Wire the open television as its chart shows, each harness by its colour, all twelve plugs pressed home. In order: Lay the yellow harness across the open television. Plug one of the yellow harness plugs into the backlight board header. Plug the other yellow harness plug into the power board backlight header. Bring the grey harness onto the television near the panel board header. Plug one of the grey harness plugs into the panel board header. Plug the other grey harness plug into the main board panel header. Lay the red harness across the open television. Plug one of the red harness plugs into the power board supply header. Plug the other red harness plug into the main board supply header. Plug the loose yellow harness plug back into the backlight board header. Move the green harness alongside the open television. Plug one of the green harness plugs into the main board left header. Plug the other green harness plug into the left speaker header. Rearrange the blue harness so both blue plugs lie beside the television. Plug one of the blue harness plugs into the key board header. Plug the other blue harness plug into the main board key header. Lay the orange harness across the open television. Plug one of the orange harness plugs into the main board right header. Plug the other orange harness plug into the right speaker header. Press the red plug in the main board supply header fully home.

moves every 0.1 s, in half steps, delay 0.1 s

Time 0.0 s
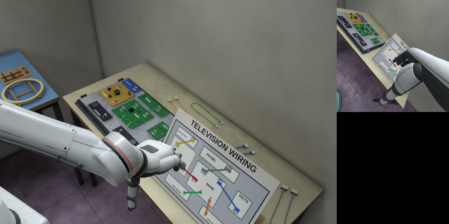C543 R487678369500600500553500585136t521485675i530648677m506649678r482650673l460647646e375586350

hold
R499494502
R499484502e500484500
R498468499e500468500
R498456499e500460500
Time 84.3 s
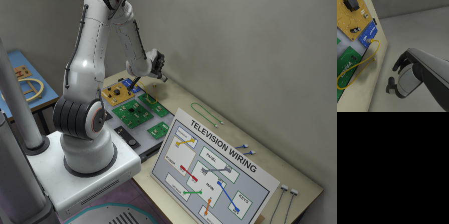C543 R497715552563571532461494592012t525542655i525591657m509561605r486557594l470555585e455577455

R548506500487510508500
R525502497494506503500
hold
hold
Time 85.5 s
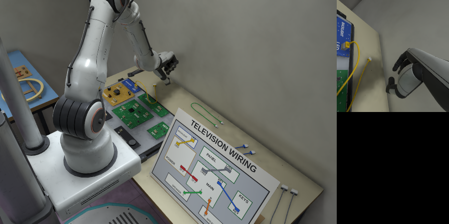C543 R501722555540590517510478597012t525542655i525591657m509561605r486557594l470555585e458582460

R483516510522548537500
R483516510522546535500
R481516510524546535500
R481518508524546535500
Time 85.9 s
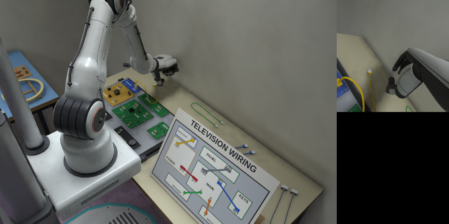C543 R496727559518596522552471580012t525542655i525591657m509561605r486557594l470555585e456586464

R481518510522546535500
R477520509522548537500
R477520509524548535500
R473522505524548535500
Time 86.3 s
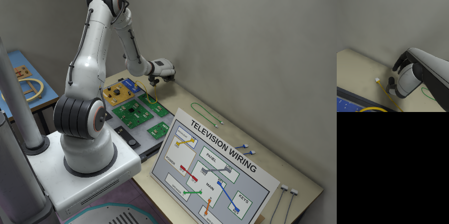C543 R490731562501593536584479551012t525542655i525591657m509561605r486557594l470555585e453590468

R473524505522546535500
R475528503518540531500
R478528501515532524500
R484526500508520515500
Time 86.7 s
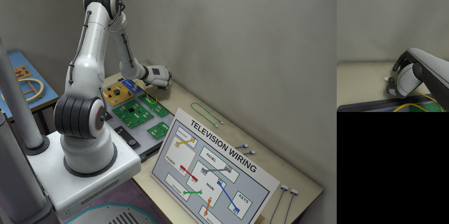C543 R485737564493587549597495522012t525542655i525591657m509561605r486557594l470555585e450593472

R492518499503508506500
R498510498502502502500
hold
R500498496500500500500
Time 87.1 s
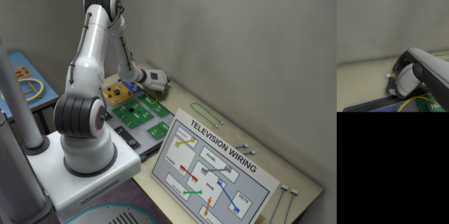C543 R483740564492585553599500516012t525542655i525591657m509561605r486557594l470555585e449597475

hold
R498498498
R498502502
R498506502
R498508502
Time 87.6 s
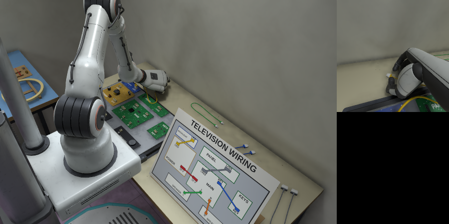C543 R483741565492585553599500516012t525542655i525591657m509561605r486557594l470555585e449597475

R500506504
R499506506
R500506504
R498506502
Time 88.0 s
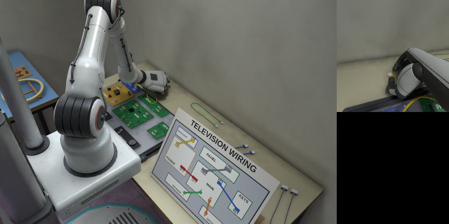C543 R483743566492585553599500516012t525542655i525591657m509561605r486557594l470555585e449599476

R500504500
R500502498
R500498498
hold
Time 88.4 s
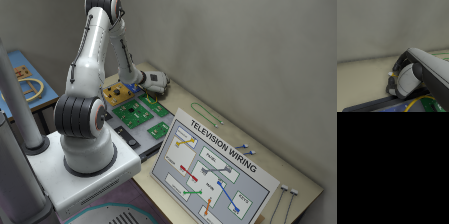C543 R483744566492585553599500516012t525542655i525591657m509561605r486557594l470555585e449600477

hold
Rt499501500
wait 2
Ri500499500
Rt500504500i501495500
Ri500495500
Rt500504500i500495500
Ri500495500
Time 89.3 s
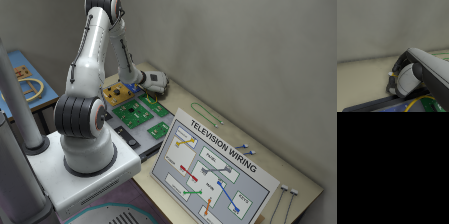C543 R483744567492585553599500516006t525546655i525587657m509561605r486557594l470555585e449600477

Rt500502500i501495500
Rt500503500i501494500
R500500498t500503500i501494500
Rt500500499i500499499
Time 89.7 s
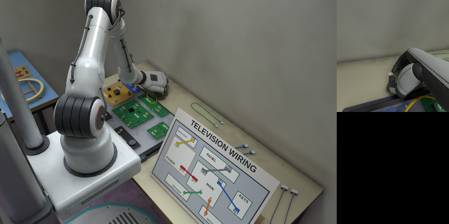C543 R483744567492585553599500516002t525548655i526581658m509561605r486557594l470555585e449600477

Rt500502498i500497497m500500499r500500499l500500499
Rt500503498m500500496r500500496l500500497
Rt500504499i501496498m500500495l501500496
Rm500500495r500500496l501501496
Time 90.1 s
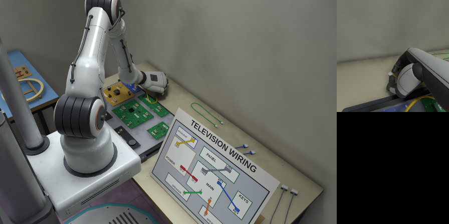C543 R483744567492585553599500516001t525548654i526581656m509562602r486557590l470555582e449600477

Rm500500496r500501496l501501497
R500500498i500497499m500501497l500501497
Rm500501497r499501497l500501498
R500494498
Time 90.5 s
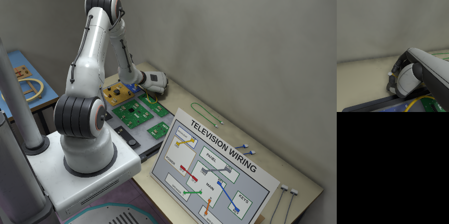C543 R483744567492585553599500516002t525548654i526581656m509563597r486558586l470557578e449600477

R500488500
R498468504502500500500i501496499m500500499r500501499l500500499
R493446507504498502500i500497499m500500498r500501498
R481426508506492503500m500500499
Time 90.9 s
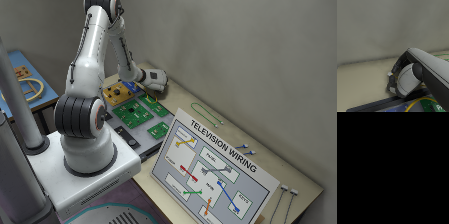C543 R482738568491584554599500516001t525549655i526580657m509563595r486559585l469557577e448596474

R467414504508486503500i500498499
R445412491508482503500r500500501l501500500
R427422475504478502500i501497499r500501500
R410438459500474502500t500504498m500500499r500501499l501501499
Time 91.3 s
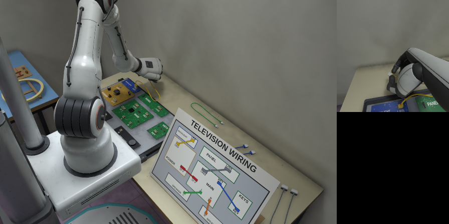C543 R470720566483581556596501528001t525549655i526580657m509563595r486559585l469557577e444582463

R406456446498472502500i501496498m500500498r500501498l500501498
R405478434496472503500t500505498m500501497r500501497l500501497
R409496424496474503500i500495498m500501497r499501497
R420516417496474500500m500501497r499501497l500501498
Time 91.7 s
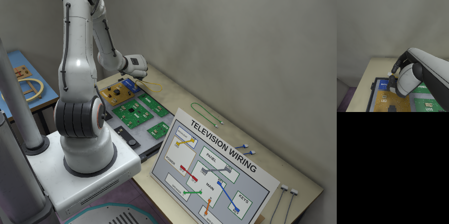C543 R452714555474582550590502544001t525549654i526580657m509563592r486560582l469559574e440574453

R430532413494476497500
R446546415496478498500i501495497m500500498
R462556415498482498500
R476556433500486500500
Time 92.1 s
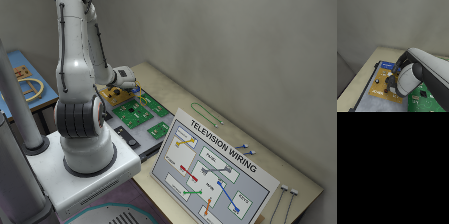C543 R437724533469585543581500559002t525549655i526580657m509564589r485561580l468559573e435573452

R485548458
R493538477500496502500i501496498r500501499l501500499
R499526490t500504499i501497499m500500501l501500500
R502514498498498500500t500503499i500498499m500499503r500499502l501499502
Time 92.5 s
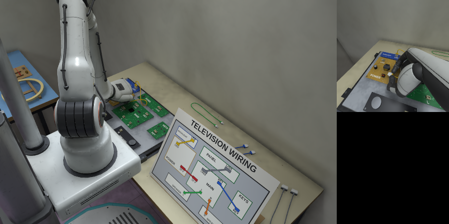C543 R435732528467584542578500562002t525549655i526580657m509564589r485561580l469559572e434578458

Rm500499505r500498504l501498503
Rl501498503
Rm500500503r500499503l501499502
hold
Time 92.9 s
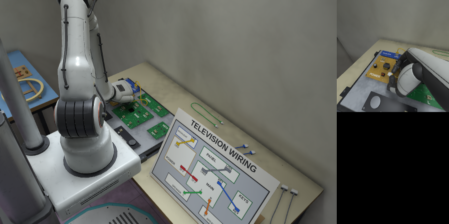C543 R435733528467585541578500563001t525549655i526580657m509563594r486559584l469557576e434579460

R500500496m500500502l501500502
R503504492
R503506492
R502508496
R500510498
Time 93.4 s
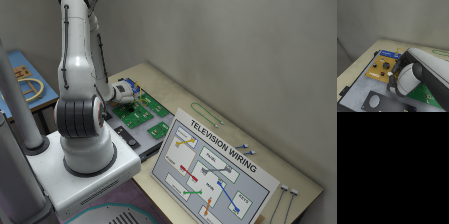C543 R435734527467585541578500563001t525549654i526580657m509562595r486559585l469557578e435580461

R500512498
R500512498
R500514498
R500508498
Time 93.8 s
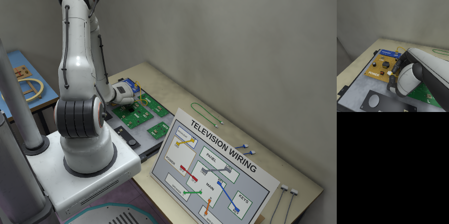C543 R436736527467585541578501563000t525550654i526580657m509563596r486559585l469557578e435582463

R500502498m500500501
Rr500500501
hold
Ri501497499
hold
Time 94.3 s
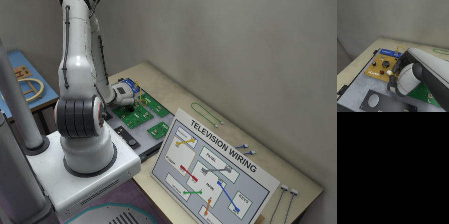C543 R436736527467585541578500563000t525551654i526580656m509562596r486559586l470557578e435582463

hold
R500502498t500504499i500495498m500500499r500500499l500500499
R500504498t500506498i501493497m500500497r500501497l500501497
Rm500500496r500501496
R500504498m500500496r500501496l501501497
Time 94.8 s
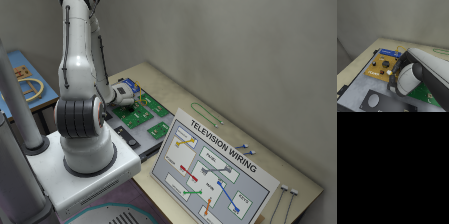C543 R436736527467585541578500563000t525551654i526578656m509562594r486560583l469558575e435582463

Rm500501496r500501497l500501497
Rr499501497
hold
hold
R500500498
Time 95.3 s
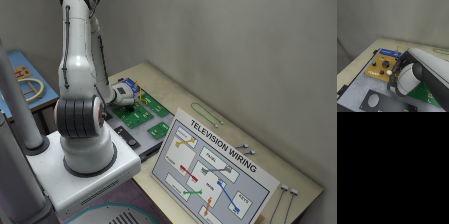C543 R436736527467585541578501563000t525552653i526578656m509563590r485560580l468559573e435582463

R500496498t500502500i500498499m500499504r500499502l501499502
R498496500500504500500t499498500i499505500m500497510r500498505l502497507
R498498502500508500500t500495501i499508501m499501511r500499509l501497508
R498498504500510500500i499508500m499501507r500498507
R498500504500512500500i499504500m500502505r500499503
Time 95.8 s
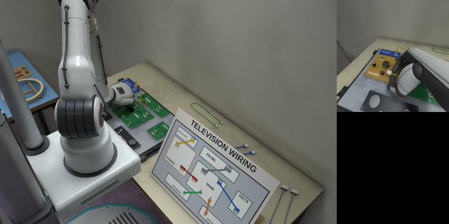C543 R435736527468585542580501560003t525549654i526584657m509562600r485559587l469556580e432582463

R496500503500510500500r500500503l501500502
R496500501500508500500m500500503r500500503l501500502
Rt499499500m500499502l501500503
Rr500500503
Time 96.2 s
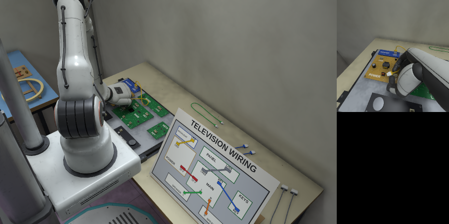C543 R435736528471585544584501554007t525547655i525587656m509563603r486558591l469556582e430582463

Rt499500500i500499500m500499501r500499502
Rr500499502
Rt499502500i500498500
Rt500505500i501495500
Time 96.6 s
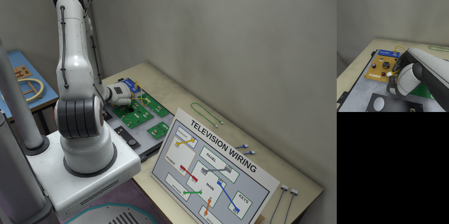C543 R434736528471585544584501554006t524547654i525587656m509561605r486557594l470556584e430582463

R502502498
Ri500495500
Rt499502500i500495500
Rt499502500
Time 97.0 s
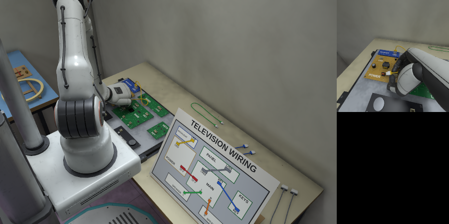C543 R435736528471585544584501554000t525551654i526582656m509561605r486557594l470556584e430582463

Rt499503500i500495500
Rt500498500i501495500
Ri501495500
Rt500502500i501498499r500500499
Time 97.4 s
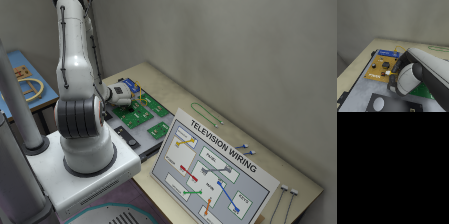C543 R435736528471585544584501554000t525552654i526578657m509561605r486557594l470556584e430582463

Rt500505499i500497498m500500497r500501497l501500498
Rt500507498i500496497m500500495r500500496l501501496
Rr500500496
Rm500500495r500500496l501501496
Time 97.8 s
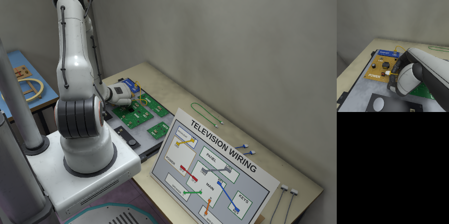C543 R435736529471585544584501554000t525552654i526577657m509562601r486557591l470556581e430582463

Rm500500496r500500496l501501497
Rm500500496r500501496l500501497
Rm500500496r500501496l500501497
hold
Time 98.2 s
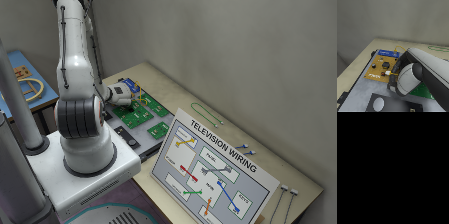C543 R435736529471585544584501554000t525552654i526577657m509562596r486558586l470558577e430582463

R500500498t500502499i500499499m500500501r500500501l501499500
R500498498t499497500i499506500m500498505r500499503l501498505
Rt500493501i499511500m499500510r500499509l500499505
R500498500t500492501i499511500l500499505
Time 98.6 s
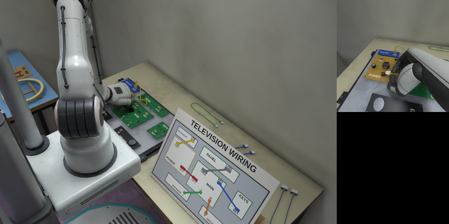C543 R435736528471585544584501554000t525552654i526579656m509561596r486557586l470557577e430582463

Rt500493500i499506500r499501505l500500504
Rt499495500m500501502
R500498498r500500501l500500502
Rt500501500l501499501
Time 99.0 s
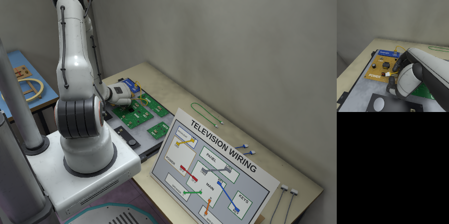C543 R435736529471585544584501554010t524544654i525589656m509562604r486557593l469556583e430582462

Rm500500501
hold
hold
R498498500500492500500
R494498501502482500500
